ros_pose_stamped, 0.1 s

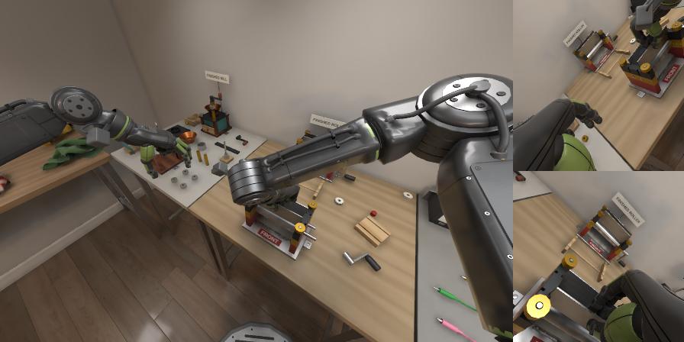R 417 -26 143, 2 -12 -99, 85 -52 8, 2, tips 15 37 124, 24 54 125, 7 54 125, -10 43 56, -22 42 51. L 457 276 224, -1 0 -100, -63 78 0, 74, tips 15 -4 124, 24 -92 126, 6 -94 125, -10 -40 66, -22 -39 60. Base. Camera 106 10 551, 74 6 -67, 8 -100 0
right_pose: {position: {x: 0.4166, y: -0.0262, z: 0.1426}, orientation: {x: 0.871, y: 0.487, z: -0.022, w: 0.057}}
right_gripper: {position: 0.0018}
right_thumb: {thumb_x: 0.0153, thumb_y: 0.0371, thumb_z: 0.1240}
right_index: {index_x: 0.0239, index_y: 0.0536, index_z: 0.1254}
right_middle: {middle_x: 0.0066, middle_y: 0.0542, middle_z: 0.1245}
right_ring: {ring_x: -0.0098, ring_y: 0.0426, ring_z: 0.0558}
right_little: {little_x: -0.0220, little_y: 0.0417, little_z: 0.0505}
left_pose: {position: {x: 0.4568, y: 0.2758, z: 0.2241}, orientation: {x: 0.334, y: -0.943, z: 0.001, w: 0.005}}
left_gripper: {position: 0.0736}
left_thumb: {thumb_x: 0.0148, thumb_y: -0.0042, thumb_z: 0.1245}
left_index: {index_x: 0.0237, index_y: -0.0916, index_z: 0.1257}
left_middle: {middle_x: 0.0059, middle_y: -0.0939, middle_z: 0.1254}
left_ring: {ring_x: -0.0098, ring_y: -0.0399, ring_z: 0.0661}
left_little: {little_x: -0.0215, little_y: -0.0387, little_z: 0.0597}
base: {forward: 0.0000, left: 0.0000, turn_left: 0.000}

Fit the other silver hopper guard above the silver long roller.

right_pose: {position: {x: 0.4170, y: -0.0263, z: 0.1515}, orientation: {x: 0.871, y: 0.487, z: -0.022, w: 0.057}}
right_gripper: {position: 0.0135}
right_thumb: {thumb_x: 0.0153, thumb_y: 0.0301, thumb_z: 0.1240}
right_index: {index_x: 0.0239, index_y: 0.0626, index_z: 0.1254}
right_middle: {middle_x: 0.0066, middle_y: 0.0622, middle_z: 0.1245}
right_ring: {ring_x: -0.0098, ring_y: 0.0406, ring_z: 0.0578}
right_little: {little_x: -0.0213, little_y: 0.0409, little_z: 0.0512}
left_pose: {position: {x: 0.4660, y: 0.2282, z: 0.2147}, orientation: {x: 0.322, y: -0.947, z: 0.001, w: 0.005}}
left_gripper: {position: 0.0533}
left_thumb: {thumb_x: 0.0148, thumb_y: -0.0182, thumb_z: 0.1245}
left_index: {index_x: 0.0237, index_y: -0.0806, index_z: 0.1257}
left_middle: {middle_x: 0.0059, middle_y: -0.0819, middle_z: 0.1254}
left_ring: {ring_x: -0.0099, ring_y: -0.0397, ring_z: 0.0657}
left_little: {little_x: -0.0214, little_y: -0.0387, little_z: 0.0596}
base: {forward: -0.0002, left: 0.0000, turn_left: 0.000}
